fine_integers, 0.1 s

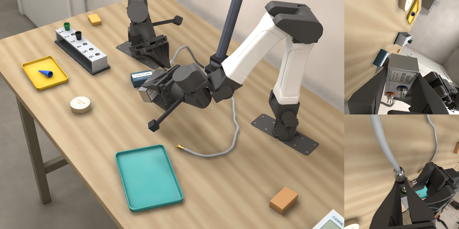R 188 -55 137, 13 54 -83, -11 84 53, 11. L 294 -26 110, -9 -95 -29, 21 -30 93, 45. Camera 1099 814 1013, -56 -52 -65, -68 73 1
18775,-5492,13737,-1028,28614,8392,1146,29372,-2569,11012,18654,1310,-2333,4478

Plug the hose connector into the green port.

18989,-5368,13811,-1045,28567,8430,145,29350,-2537,11060,18660,1322,-2334,3459
